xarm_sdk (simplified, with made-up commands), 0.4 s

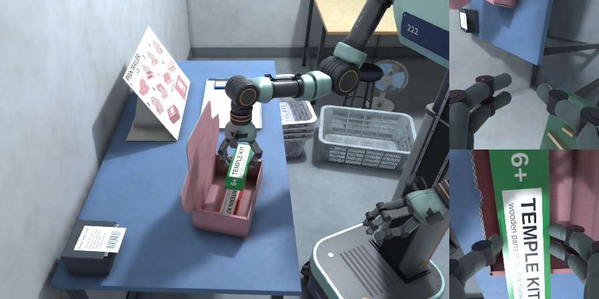R 555 -164 121, 6 8 -100, 80 -60 0, 48, tips 0 -31 145, 12 33 147, -12 34 146. L 397 225 185, 72 -26 -64, -61 22 -77, 28, tips 0 23 146, 12 -22 147, -12 -22 147. Base. Camera 897 583 877, -28 -71 -65, -92 39 -2
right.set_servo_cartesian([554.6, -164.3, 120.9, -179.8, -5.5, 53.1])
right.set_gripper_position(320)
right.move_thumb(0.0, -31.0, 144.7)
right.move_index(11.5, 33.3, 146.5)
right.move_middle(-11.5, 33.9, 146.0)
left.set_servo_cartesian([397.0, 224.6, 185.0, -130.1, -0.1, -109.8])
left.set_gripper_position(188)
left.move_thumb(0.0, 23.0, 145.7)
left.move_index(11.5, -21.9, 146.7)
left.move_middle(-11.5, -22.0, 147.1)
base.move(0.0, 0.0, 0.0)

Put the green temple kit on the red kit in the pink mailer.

right.set_servo_cartesian([594.3, -133.6, 119.4, -180.3, -5.9, 53.2])
right.set_gripper_position(222)
right.move_thumb(0.0, -1.5, 133.9)
right.move_index(11.5, 5.5, 138.6)
right.move_middle(-11.5, 10.2, 140.0)
left.set_servo_cartesian([397.3, 224.7, 184.9, -130.1, -0.1, -109.9])
left.move_thumb(0.0, 23.6, 145.7)
left.move_index(11.5, -21.8, 146.3)
left.move_middle(-11.5, -22.1, 147.0)
base.move(0.2, 0.0, 0.0)
